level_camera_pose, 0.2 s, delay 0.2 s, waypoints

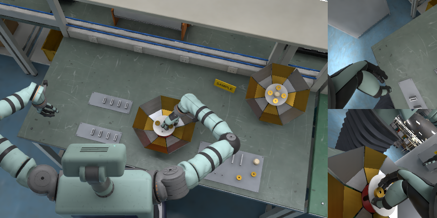R 11 1607 631, -1 100 1, -91 0 -41, 29, tips 13 18 105, 20 60 105, 6 60 105. L -542 1501 662, 59 80 -1, 80 -59 15, 16, tips 13 -25 105, 20 -54 105, 6 -54 106. Base. Camera 1718, -1 91 41, 100 1 0
R503902408499600501409500459029t500500500i500500500m500500500 L364875415559580499580441515016t500500500i500500500m500500500 B500500500

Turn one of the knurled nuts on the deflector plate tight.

R502902408500600500474500403030t500499499 L364875416560580499579441515016t499500500i500501500
